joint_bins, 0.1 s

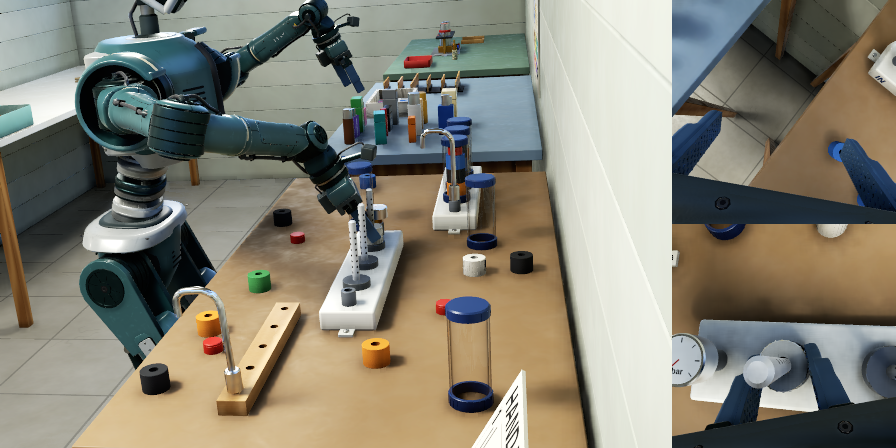R joints 91 54 -108 119 -125 57 62, 486 -185 68, 49 14 -86, 26 -96 0, 39. L joints 139 105 -111 121 -104 100 39, 345 504 234, 37 18 -91, 44 -90 0, 110. Torso joints 417. Base. Camera 753 -1750 588, -20 93 -30, 98 18 -8

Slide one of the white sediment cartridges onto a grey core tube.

128 128 128 128 128 128 128 131 128 128 128 128 128 128 128 255 128 128 128 128
